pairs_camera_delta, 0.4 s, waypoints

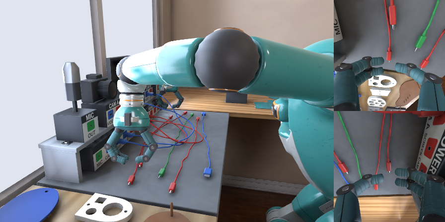R 15 -14 1140, 7 89 44, -96 -6 26, 21, tips 0 -19 129, 12 19 131, -12 19 130. L -90 134 622, -1 100 8, 99 2 -12, 20, tips 0 19 129, 12 -18 131, -12 -18 131. Base. Camera 346, -1 -96 -27

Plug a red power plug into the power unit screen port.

R: position x=+1 y=+49 z=+14 rotation rx=+0.0 ry=-0.1 rz=-0.1 grip=-1 thumb thumb_x=+0 thumb_y=+0 thumb_z=+0 index index_x=+0 index_y=+0 index_z=+0 middle middle_x=+0 middle_y=+0 middle_z=+0 | L: position x=+1 y=+49 z=+13 rotation rx=+0.0 ry=+0.1 rz=+0.0 grip=+1 thumb thumb_x=+0 thumb_y=+0 thumb_z=+1 index index_x=+0 index_y=+0 index_z=+0 middle middle_x=+0 middle_y=+0 middle_z=+0
